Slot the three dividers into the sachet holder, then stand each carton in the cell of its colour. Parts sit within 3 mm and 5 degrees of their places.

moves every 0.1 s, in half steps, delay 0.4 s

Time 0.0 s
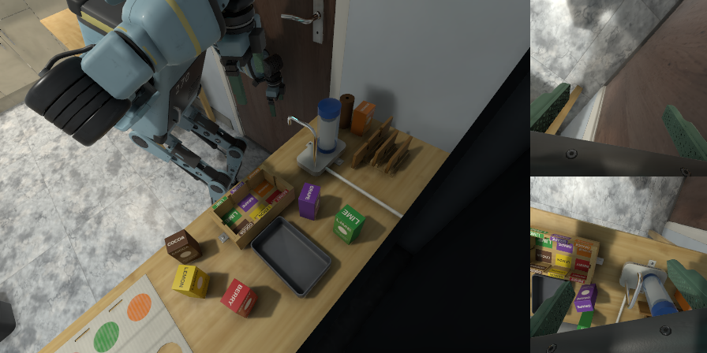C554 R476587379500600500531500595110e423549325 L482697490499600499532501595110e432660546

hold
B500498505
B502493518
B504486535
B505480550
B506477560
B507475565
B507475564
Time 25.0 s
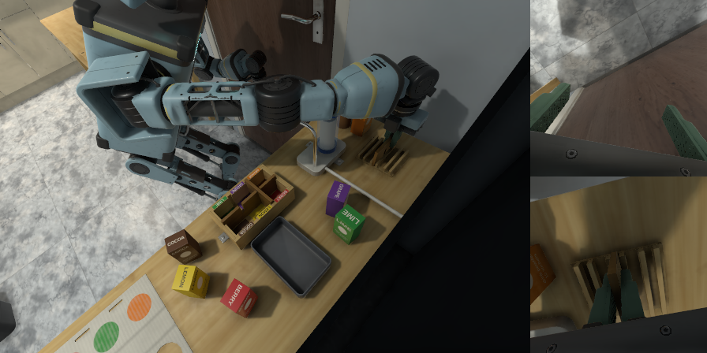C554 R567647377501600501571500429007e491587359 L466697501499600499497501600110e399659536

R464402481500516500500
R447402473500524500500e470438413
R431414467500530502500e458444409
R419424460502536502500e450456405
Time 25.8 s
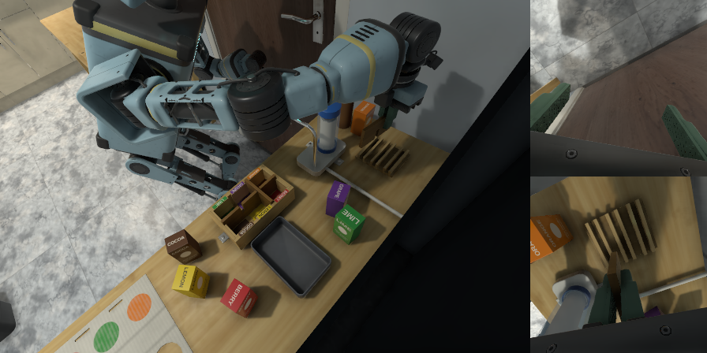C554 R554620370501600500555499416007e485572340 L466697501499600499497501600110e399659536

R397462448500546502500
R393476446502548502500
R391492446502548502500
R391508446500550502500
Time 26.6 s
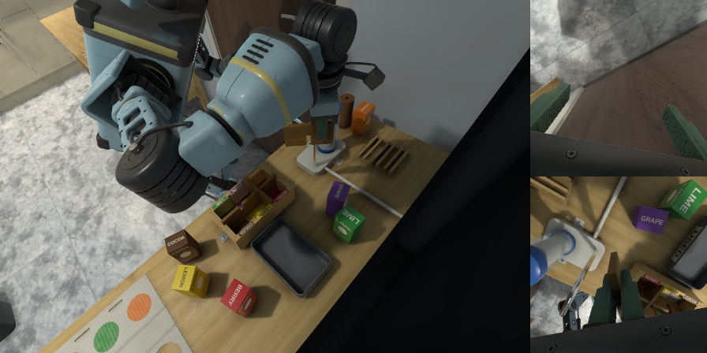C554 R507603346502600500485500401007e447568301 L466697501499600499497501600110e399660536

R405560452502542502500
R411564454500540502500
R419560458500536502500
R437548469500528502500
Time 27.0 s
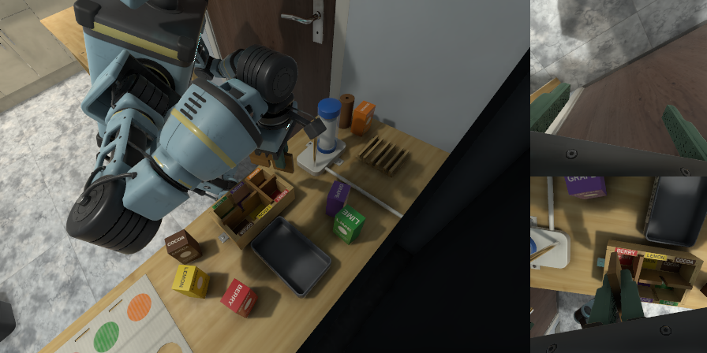C554 R485613334501600500453500412007e424580291 L466697501499600499497501600110e399660536

R456534479500520500500
R478516490500510500500
hold
R500500500
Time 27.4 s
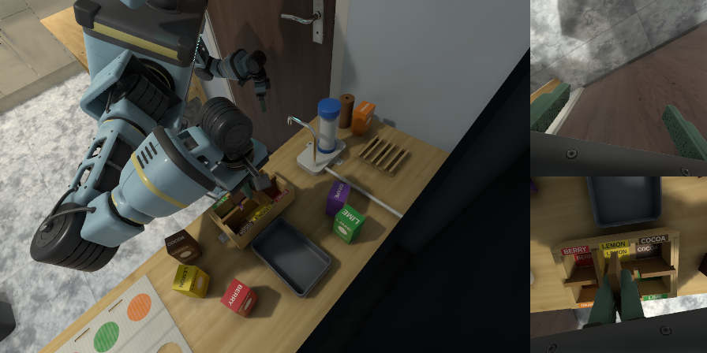C554 R468626325500600500431500428007e401590291 L465697501499600499497501600110e399660536

hold
R500502500498500500500
R500508500494500496500
R500516500490500490500
R500520500490500490500
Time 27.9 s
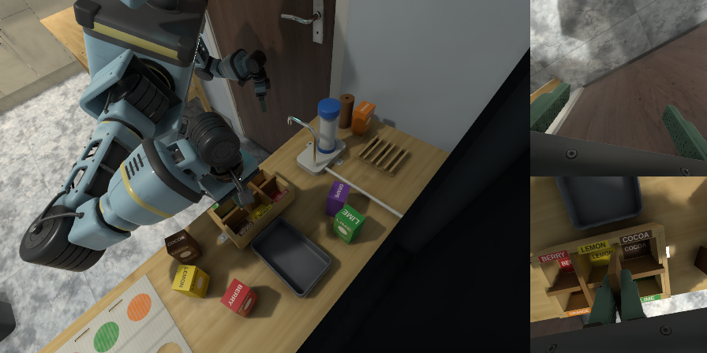C554 R465628324500600500428500431007e397591291 L466697501499600499497501600110e399660536

R500518500492500492500
R500518498494500494500e492510504
R500518500
R498512504
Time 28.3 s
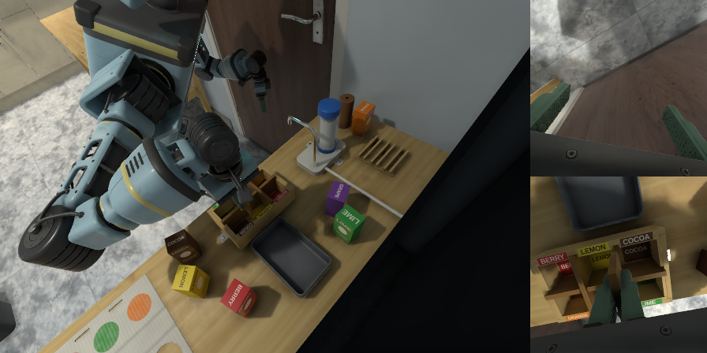C554 R465630324505600495428500431007e395592292 L466697501499600499497501600110e399660536

R494506506502500502500
R496506504508500506500
R498512502514500512500
R500516502512500512500
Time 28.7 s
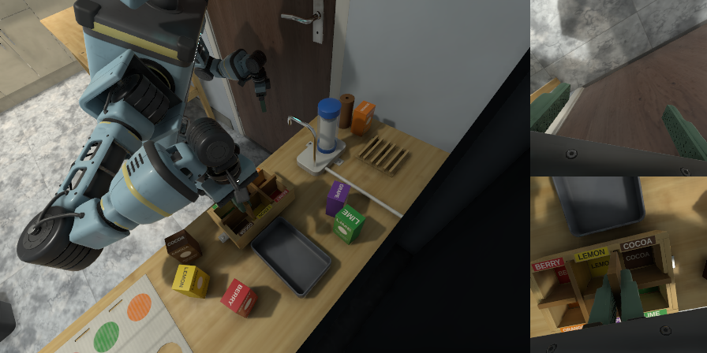C554 R465634324508599491428500431007e394593292 L466697501499600499497501600110e399660536

R500520500508500508500
R500534500506500504500
R498550502
R498548502
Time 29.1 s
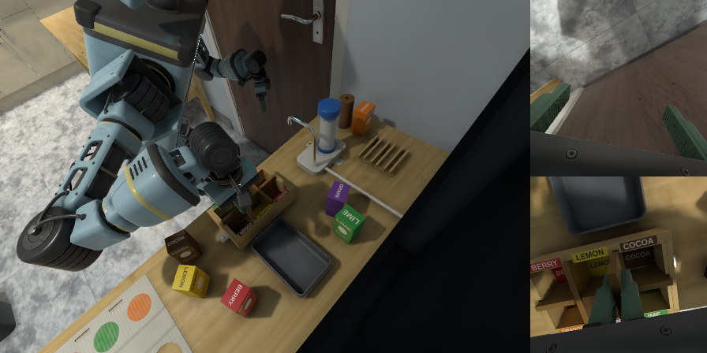C554 R465636324503600497428500431007e395592292 L466697500499600499497501600110e399660536

R498536502
R498520502
R498508502
Re502508502
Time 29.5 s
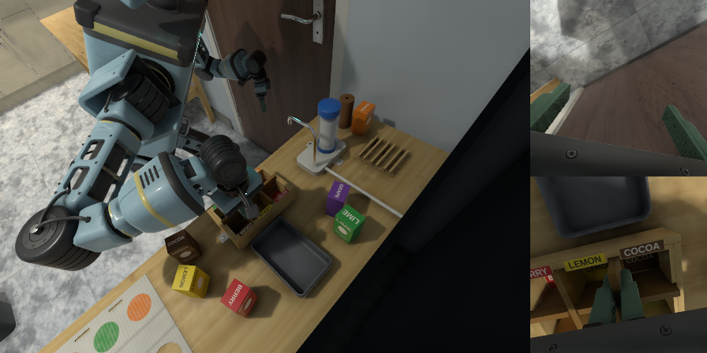C554 R466644324501600500428500431007e394592292 L466697501499600499497501600110e399660536

hold
hold
R498502502500500502540
R498502502500500502540
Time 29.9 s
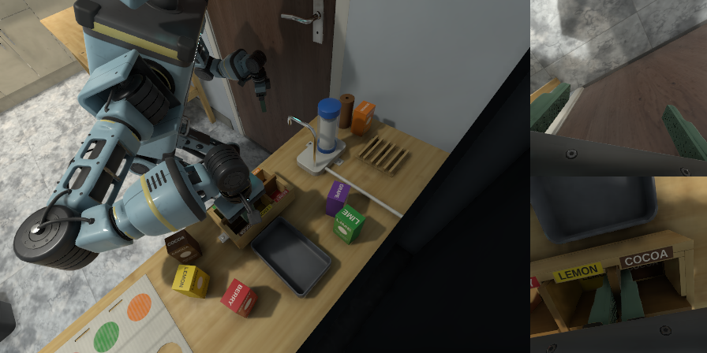C554 R466648324501600500428500431007e394591292 L466697501499600499497501600110e399660536

R500500500500500500540
R500500500500500500537
hold
hold
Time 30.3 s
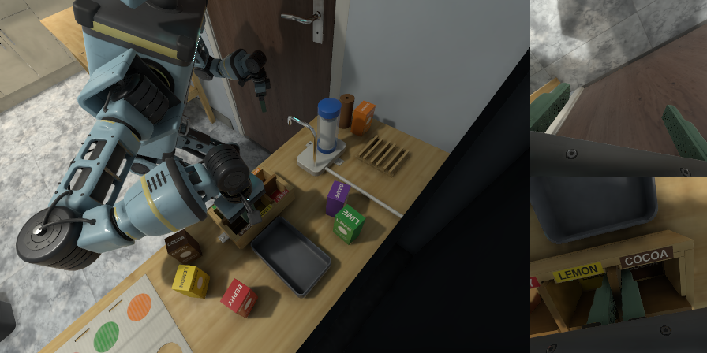C554 R465648324500600499428500431016e394592292 L466697501499600499497501600110e399659536

R500496500
R500476500
R502452502
R514428510
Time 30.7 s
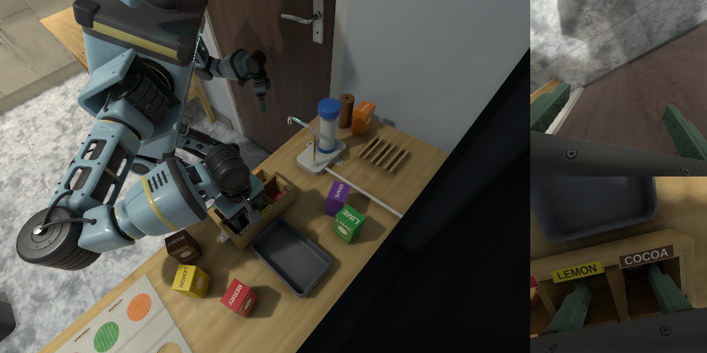C554 R465648324500600499428500431067e395592292 L466697501499600499497501600110e399659536

R530414521
R557432533500500500500
R585460546500498498500
R603484548
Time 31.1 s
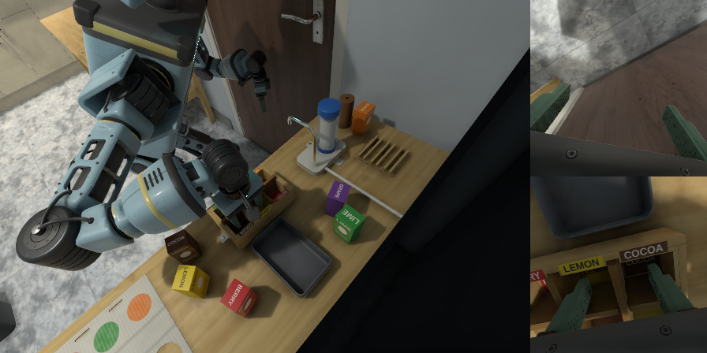C554 R466640324500600499428500431067e397591291 L466697501499600499497501600110e399659536

R613496544498498500500
R617498538498500498500e619462528
R619500536498500498500e611462536
R619500534498498498500e605466544
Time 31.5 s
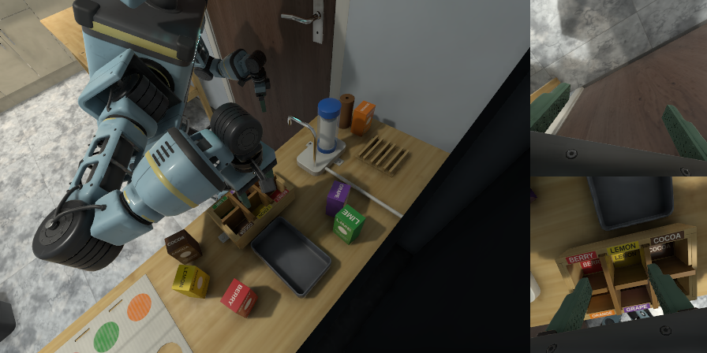C554 R477628331501600499428500430067e412586290 L465697501499600499497501600110e399659536

R619500534498498496500
R617498538
R615500544
R609500554498498498500
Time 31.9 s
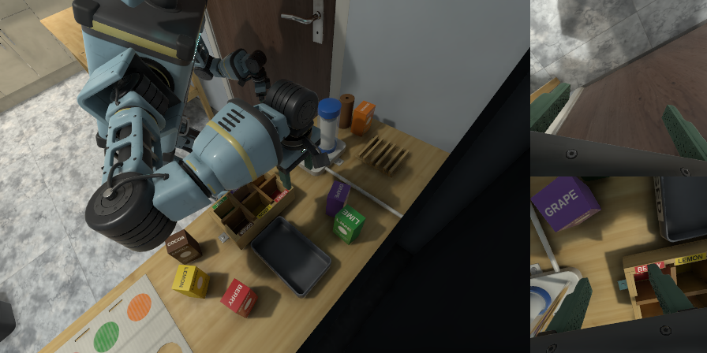C554 R505627341501600498429499430067e445575299 L465697501499600499497501600110e399660536

R603500566496498496500
R590498580
R576498593498498496500e572492597
R558498605e558492595
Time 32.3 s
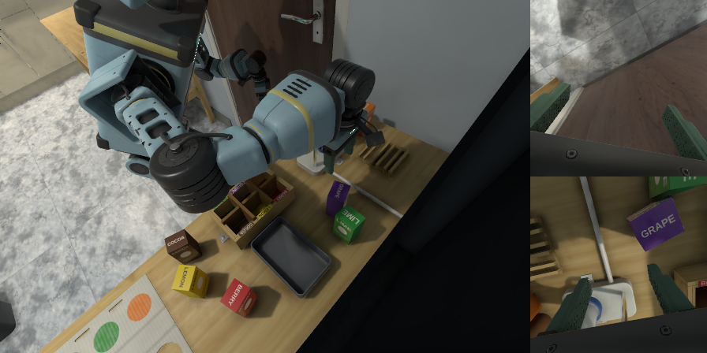C554 R528627350502600498429500429067e461573309 L466697501499600499497501600110e399660536

R540500613e546496591
R522500614498498498500
R510498610
R502498586
